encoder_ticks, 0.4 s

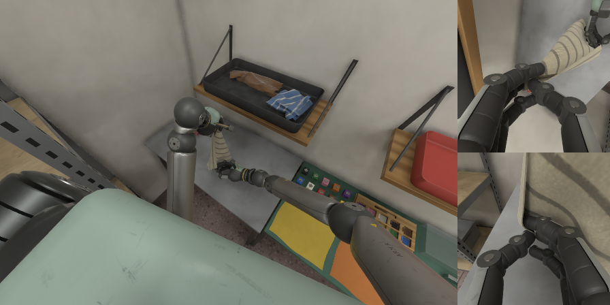R joints 48 2 -104 51 1 23 137, 496 243 83, 8 92 -37, 100 -5 7, 0, tips 0 -7 145, 23 -5 144, 0 10 148, -23 -1 144. L joints 6 -7 8 138 -19 -106 4, 519 254 366, 61 6 -79, -79 5 -61, 0, tips 0 1 144, 23 4 144, 0 -13 150, -23 2 144. Torso joints 852. Base. Head 23 54. Camera 122 29 829, 53 22 -82, 39 -92 0
2598,2068,860,2628,2056,2309,3606,0,0,-7,145,23,-5,144,0,10,148,-23,-1,144,2119,1965,2143,3614,1836,846,2092,0,0,1,144,23,4,144,0,-13,150,-23,2,144,852,0,0,2048,2307,2667

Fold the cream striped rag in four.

2607,2110,861,2714,2056,2242,3601,0,0,6,139,23,-7,144,0,-3,144,-23,-2,144,2118,1967,2142,3610,1848,846,2149,0,0,-9,138,23,5,143,0,5,144,-23,2,144,852,0,0,2048,2305,2666
